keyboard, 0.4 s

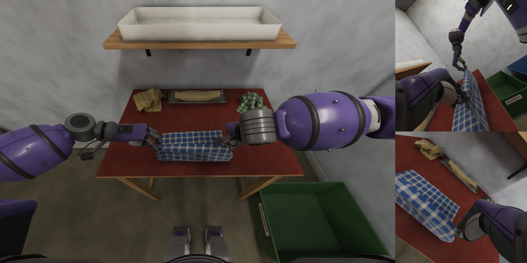R 127 433 245, 11 98 -15, -5 15 99, 0, tips 14 42 124, 21 50 126, 3 47 125, -13 47 121. L -156 434 245, 48 88 6, -87 48 -10, 0, tips 14 -49 123, 26 -47 124, 4 -51 127, -13 -47 122. Base. Head 0 54. Camera 569, 0 81 58, 100 0 0

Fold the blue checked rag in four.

R> a1 f2 w10 L> a1 f1 w10
